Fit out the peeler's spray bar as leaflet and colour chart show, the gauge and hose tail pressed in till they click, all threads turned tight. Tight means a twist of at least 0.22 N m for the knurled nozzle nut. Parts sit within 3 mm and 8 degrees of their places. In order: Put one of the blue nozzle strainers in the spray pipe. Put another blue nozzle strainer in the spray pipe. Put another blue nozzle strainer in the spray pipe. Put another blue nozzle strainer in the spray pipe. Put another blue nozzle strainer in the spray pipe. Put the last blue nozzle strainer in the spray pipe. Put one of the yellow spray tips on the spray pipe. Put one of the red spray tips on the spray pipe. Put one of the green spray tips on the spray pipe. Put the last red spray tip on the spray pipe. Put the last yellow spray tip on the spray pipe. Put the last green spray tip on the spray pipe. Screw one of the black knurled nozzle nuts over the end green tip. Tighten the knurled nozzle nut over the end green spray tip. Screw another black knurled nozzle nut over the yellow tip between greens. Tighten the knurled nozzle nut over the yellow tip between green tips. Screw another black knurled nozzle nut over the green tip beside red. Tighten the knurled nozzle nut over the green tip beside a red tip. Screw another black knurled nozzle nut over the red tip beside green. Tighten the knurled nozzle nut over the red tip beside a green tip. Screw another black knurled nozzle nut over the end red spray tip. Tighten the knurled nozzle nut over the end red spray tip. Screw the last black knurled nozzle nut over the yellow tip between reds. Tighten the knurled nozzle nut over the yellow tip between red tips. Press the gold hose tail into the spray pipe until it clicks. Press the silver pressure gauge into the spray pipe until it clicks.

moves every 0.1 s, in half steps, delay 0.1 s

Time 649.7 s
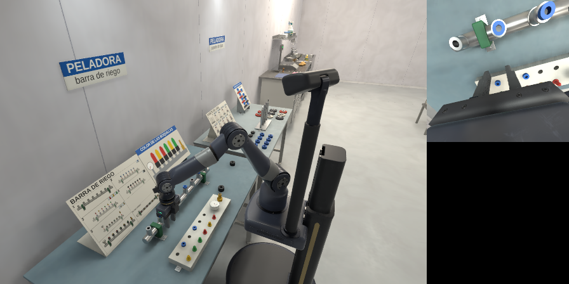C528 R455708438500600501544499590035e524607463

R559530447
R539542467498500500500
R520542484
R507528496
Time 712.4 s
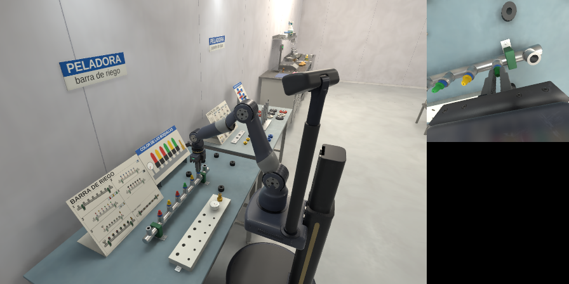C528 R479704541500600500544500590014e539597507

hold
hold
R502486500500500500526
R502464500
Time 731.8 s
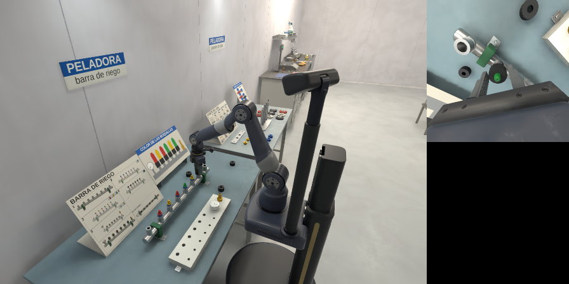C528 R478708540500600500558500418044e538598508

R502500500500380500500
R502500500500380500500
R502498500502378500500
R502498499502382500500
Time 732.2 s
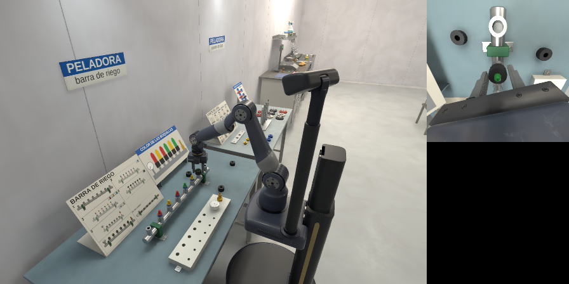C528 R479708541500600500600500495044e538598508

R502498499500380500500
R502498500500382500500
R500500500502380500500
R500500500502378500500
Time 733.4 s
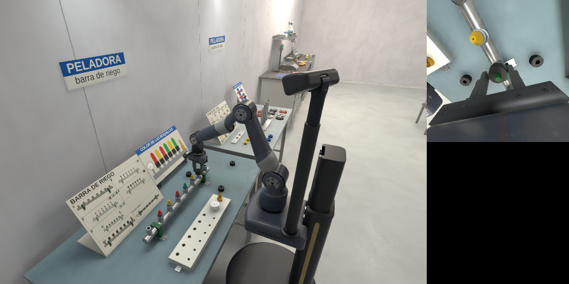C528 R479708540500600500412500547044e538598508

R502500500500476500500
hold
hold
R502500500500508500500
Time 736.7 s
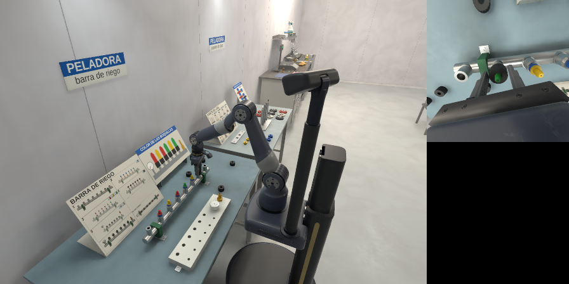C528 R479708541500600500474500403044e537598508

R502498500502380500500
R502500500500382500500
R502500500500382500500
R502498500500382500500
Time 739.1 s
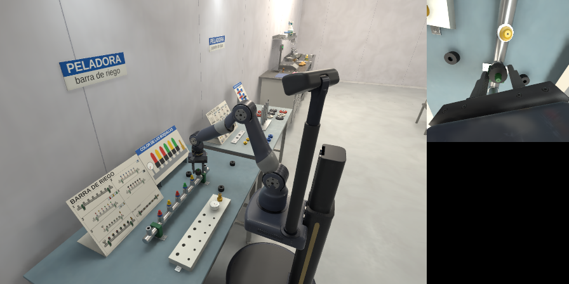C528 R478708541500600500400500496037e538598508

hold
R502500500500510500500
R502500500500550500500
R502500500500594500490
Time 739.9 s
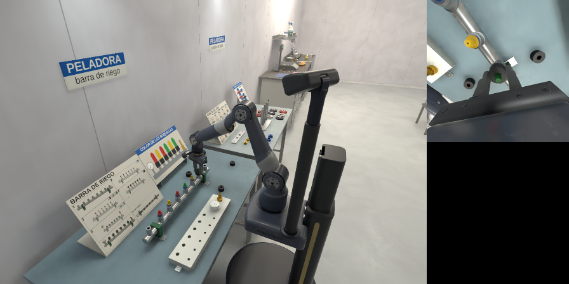C528 R478708540500600500445500583036e537598508

R502500500498622500500
R502500500498620501500
R502500500498620501500
R502500500498620501500
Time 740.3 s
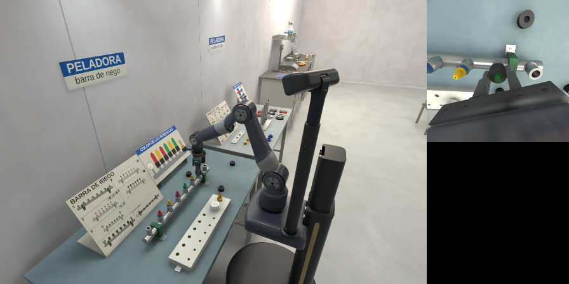C528 R478708540500600501531499595036e538598508

R502500500498620501500
R502500500498620501500
R502500500498620501500
R502500500498620501500
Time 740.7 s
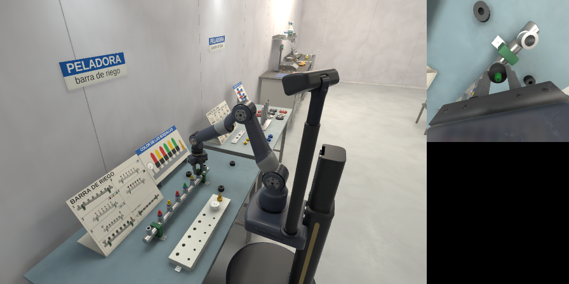C528 R478708540501600501594499535036e537598508

R502500500498620501500
R502500500498622501500
R502500500500620502500
R504500501500618502500
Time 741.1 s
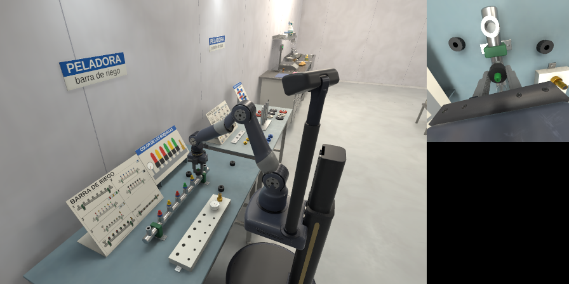C528 R478708540501600500586499448036e537599508

R504500501500598502500
R504500501500578502500
R502500500500560500500
R502500500500542500500
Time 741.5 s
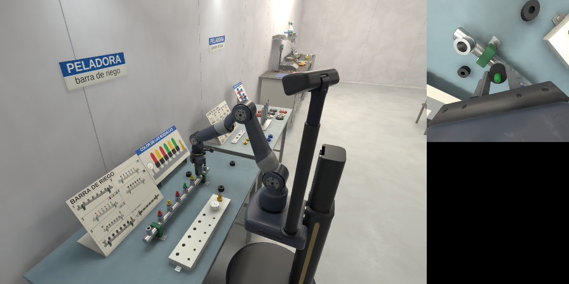C528 R479708541500600500546500411035e537598508

R502500500500524500500
hold
hold
R500500500500504500519
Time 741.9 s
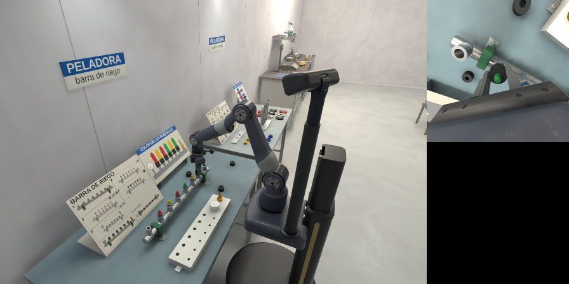C528 R479708541500600500534500406035e537598508

hold
hold
hold
R502494499
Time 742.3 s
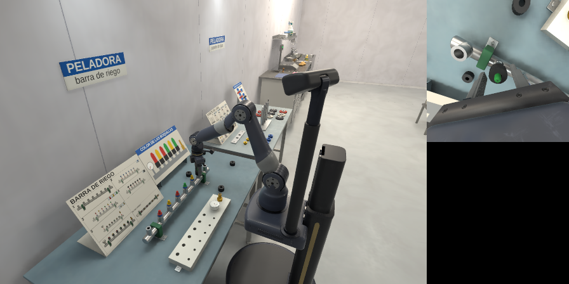C528 R478708541500600500533500406054e537599508

R502476499
R502456500
R502446507501498502500
R502448517501492502500
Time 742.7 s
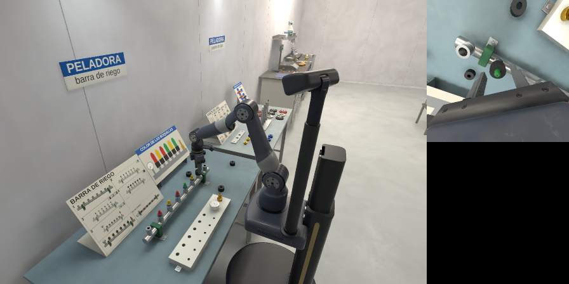C528 R479702541500600500533500406054e539597507

R502470542502478500500
R503496569504462501500
R506512592508450502500
R507514605510444502500
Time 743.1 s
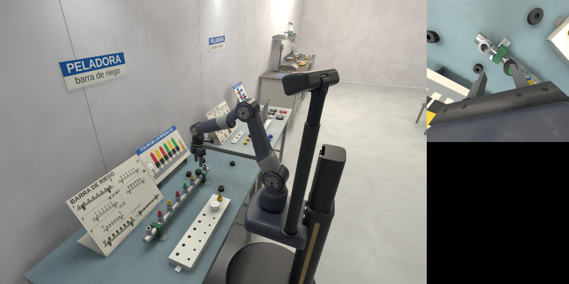C528 R479698551499600502552503414054e541597509

R505518613510440502500
R505518611510440500500
R506516609510440500500
R505516611512438501500
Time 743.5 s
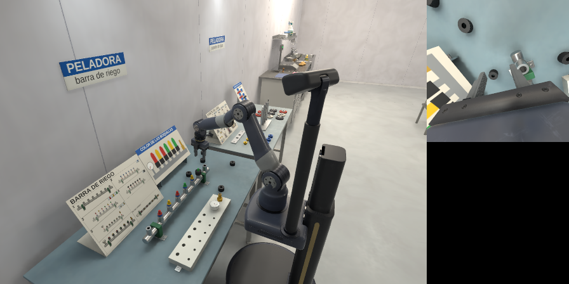C528 R480702575496600507583508445054e538602520

R505516611513440499500
R505516611513440497500
R506516609513440497500
R505516611513440497500
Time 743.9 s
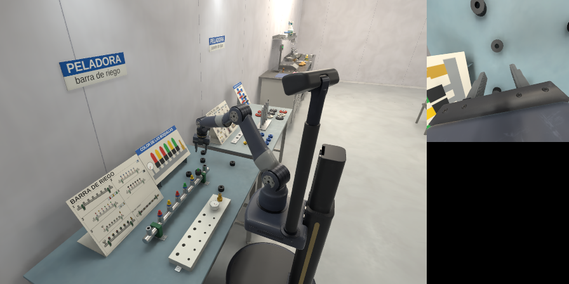C528 R481705599492599512599509488054e536611533

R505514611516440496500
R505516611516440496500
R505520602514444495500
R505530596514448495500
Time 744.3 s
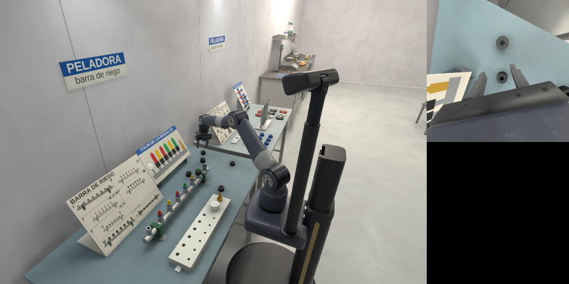C528 R482709623489598517594505533054e535623546

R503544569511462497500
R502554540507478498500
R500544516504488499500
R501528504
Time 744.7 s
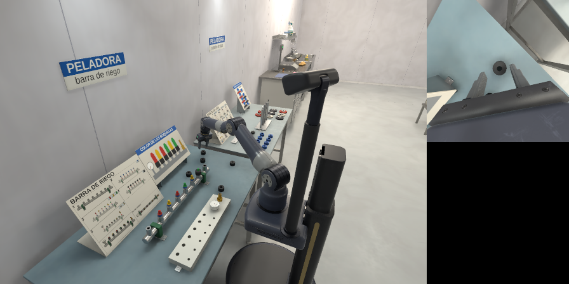C528 R482719637487597519583500555054e533638556

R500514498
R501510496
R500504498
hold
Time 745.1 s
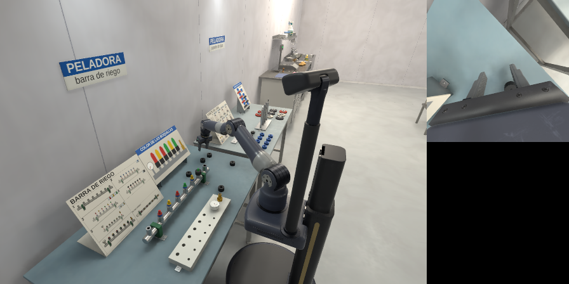C528 R482723637487597520583500556054e533640557

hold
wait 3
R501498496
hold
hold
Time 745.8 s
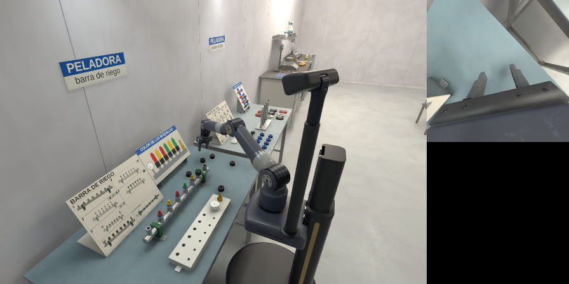C528 R482723637487597520583500556054e533640557

hold
R508484494498500500500
R516472485497500497500
R536474470489500493500
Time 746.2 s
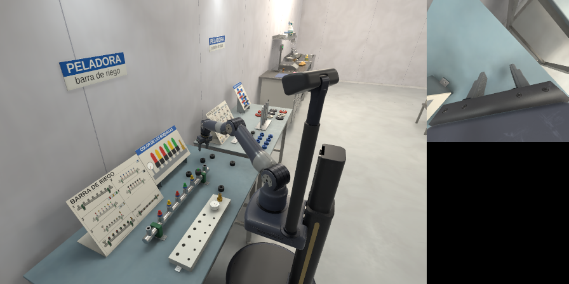C528 R483721636487597519583500556054e533640557

R555488454483500487500
R565490446479500484500
R566494444479500486500
R550506457484500490500
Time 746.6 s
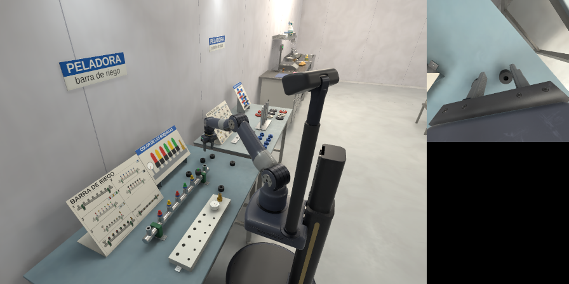C528 R496718625497600505583500556054e538630554

R532516473489500493500
R516518487
R508516494
R503512497
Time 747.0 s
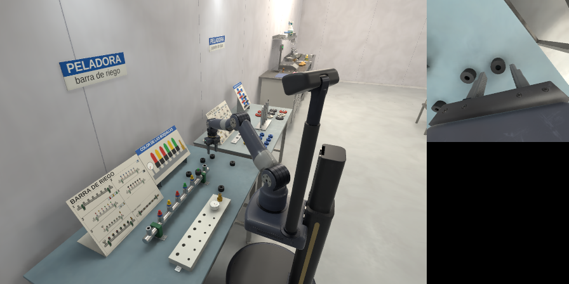C528 R500722621500600500583500556054e539630554

R500506498
R500502500
hold
hold
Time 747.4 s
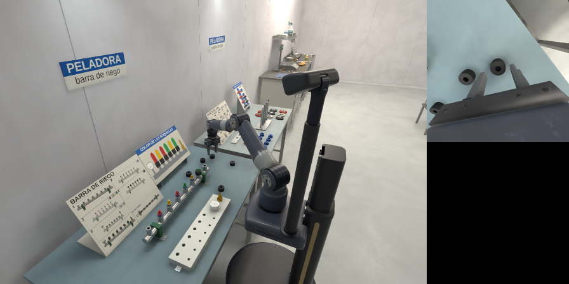C528 R500723621500600500583500556054e539630554

hold
R500514498
R502528499
R502532499
R502526500
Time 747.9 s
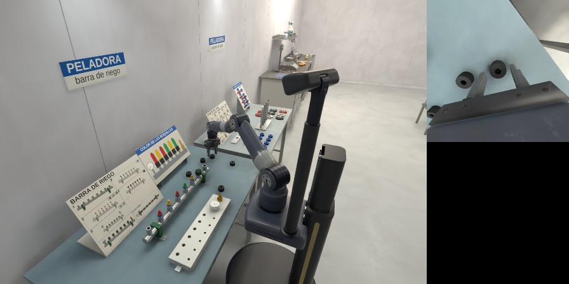C528 R500727621500600500583500556054e538632555

R500520500
R500512498500500500474
hold
hold
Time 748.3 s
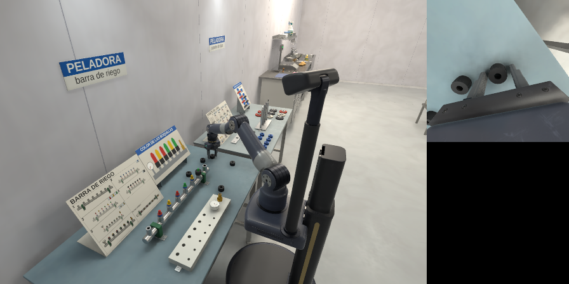C528 R500731622500600500583500556048e538634556

hold
R502498500
hold
R502494499
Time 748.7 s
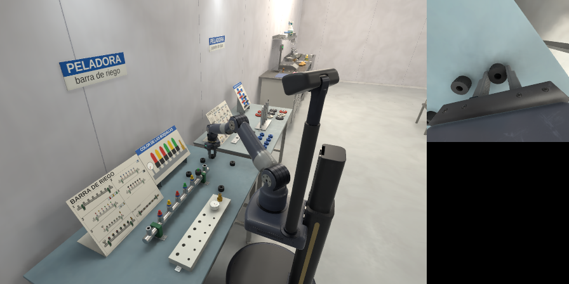C528 R500731622500600500583500556036e538634556

R501476496500498500500
R498452491500494500500
R494432474500476500500
R487422453500452498500
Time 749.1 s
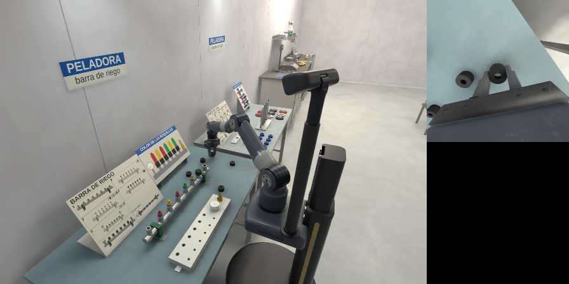C528 R500725621500600500580500560036e538632555

R481432429500428498500
R473450409500408500500
R470464398500396500500
R470470396500394500500
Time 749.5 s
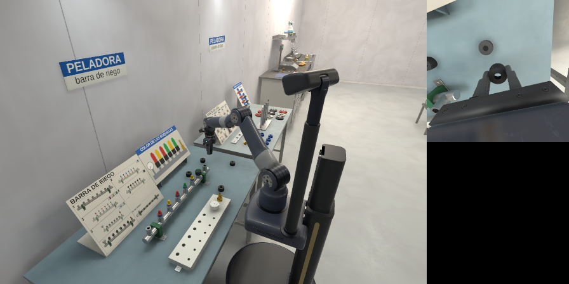C528 R495712605500600500535500594036e539618544

R471472394500390500500
R470472396500390500500
R470472398500394498500
R470470396500392500500
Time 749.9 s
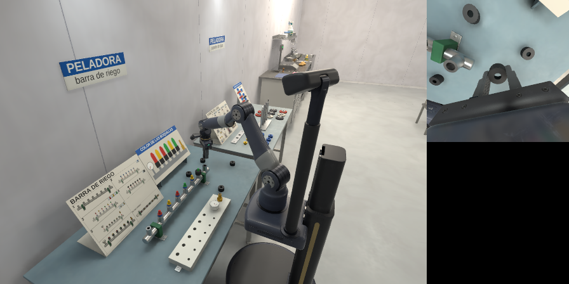C528 R487705579500600501447500585036e538605526

R470470396500392500500
R470472398500392500500
R472472398500394500500
R470472398500394500500
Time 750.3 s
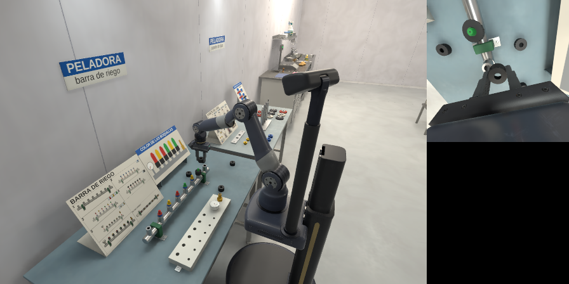C528 R480699557500600501402500519036e540599514

R470472398500394500500
R472472398498394500500
R473472401500396500500
R474476405500400500500
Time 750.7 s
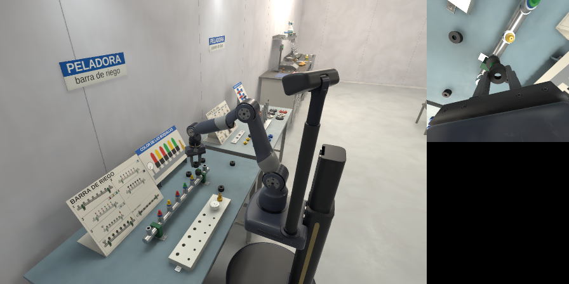C528 R475694538500600500412500452036e541596506

R479488427500422500500
R485500451498446500500
R494512476498472500500
R498518491
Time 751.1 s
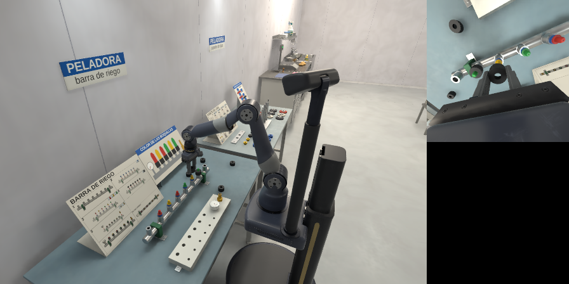C528 R470693524501600500448500415036e541595499

R500516500500498502500
R502508500
R502504500
R502502500
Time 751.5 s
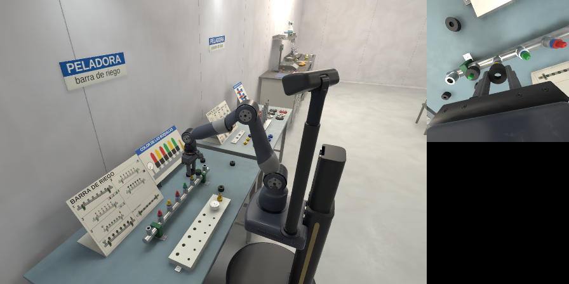C528 R470696523500600500450500414036e540595499

hold
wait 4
R501500502
hold
hold
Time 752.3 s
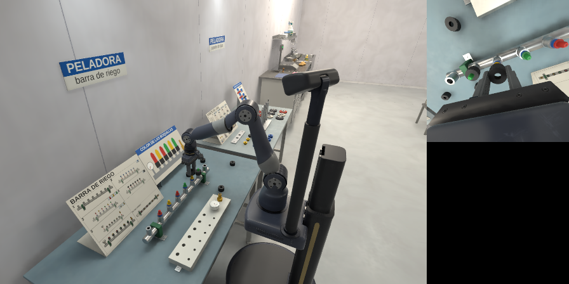C528 R470696523500600500450500414036e539596499

hold
R501512502
R501526502
R501534502
R502534500
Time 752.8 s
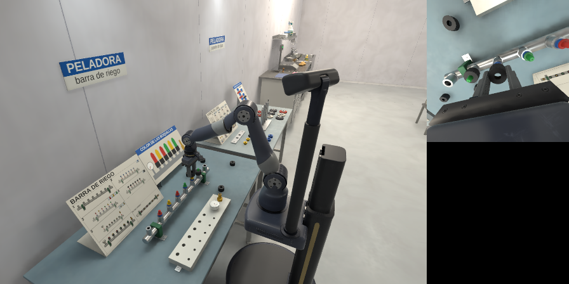C528 R470700524500600500450500414036e538596500

R502530500
R502526500
R502518500
R502512500
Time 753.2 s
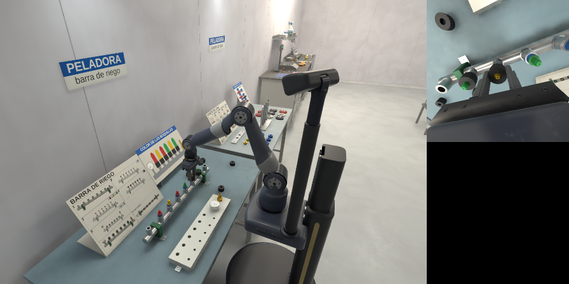C528 R470707524500600500450500414036e534598501

hold
R502500500500500500490
hold
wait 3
R502500500500550500500
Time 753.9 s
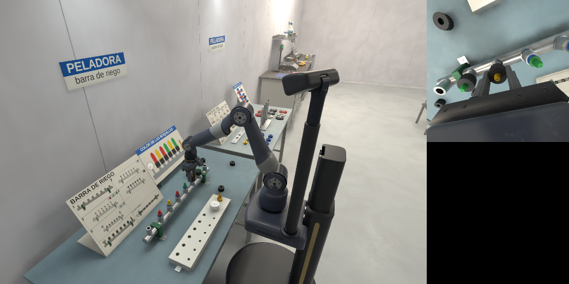C528 R470707524500600500450500414035e534599501

R503500503500598500500
R503500503500616500500
R503500503498618500500
R504500501498618500500
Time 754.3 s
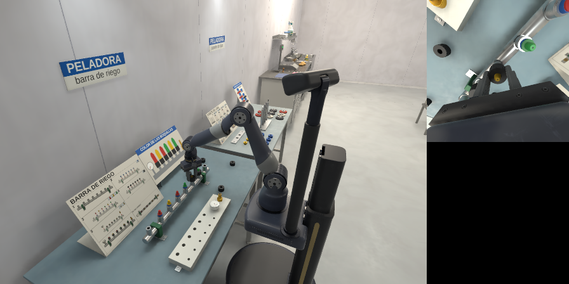C528 R470707524500600500411500455035e534599501

R504500501498616500500
R504500501500618500500
R504500501500618500500
R504500501498618501500
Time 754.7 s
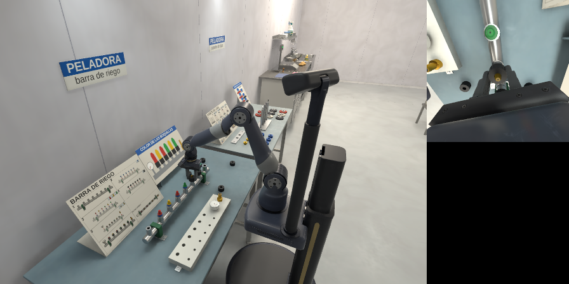C528 R470707524500600500414500551035e534599501

R504500501498618501500
R504500501498618500500
R504500501498620500500
R504500501498620500500
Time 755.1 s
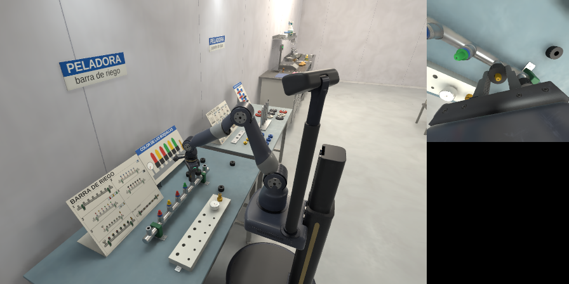C528 R470707524500600500473500596035e534598501

R504500501498618500500
R502500500498616500500
R502500500498618501500
R502500500498618501500
